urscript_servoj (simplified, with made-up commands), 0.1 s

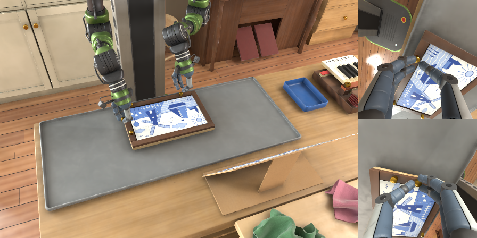R joints 4 -7 117 14 -76 157, 462 -224 836, -5 -2 -100, -94 -33 5, 5, tips 0 -13 144, 12 9 146, -12 10 146. L joints -39 -11 121 -31 -89 -127, 370 52 840, -5 -1 -100, 94 34 -5, 6, tips 0 12 145, 12 -11 146, -12 -12 147. Torso joints 616. Base. Camera 1275 -333 1704, -63 26 -73, 35 94 4
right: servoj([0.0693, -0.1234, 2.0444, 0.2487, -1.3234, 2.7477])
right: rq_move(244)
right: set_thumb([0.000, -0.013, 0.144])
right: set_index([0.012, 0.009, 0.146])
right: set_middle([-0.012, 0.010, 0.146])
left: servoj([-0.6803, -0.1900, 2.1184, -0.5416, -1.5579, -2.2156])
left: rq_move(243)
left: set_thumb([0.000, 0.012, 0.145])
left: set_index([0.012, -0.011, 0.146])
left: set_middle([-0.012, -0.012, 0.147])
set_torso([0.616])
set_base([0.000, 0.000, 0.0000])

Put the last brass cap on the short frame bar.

right: servoj([-0.0103, -0.2359, 2.1470, 0.2044, -1.2996, 2.8232])
right: rq_move(255)
right: set_thumb([0.000, -0.007, 0.141])
right: set_index([0.012, 0.003, 0.143])
right: set_middle([-0.012, 0.004, 0.144])
left: servoj([-0.6797, -0.1894, 2.1173, -0.5413, -1.5572, -2.2158])
left: rq_move(242)
left: set_middle([-0.012, -0.011, 0.146])
set_base([0.000, 0.000, -0.0002])
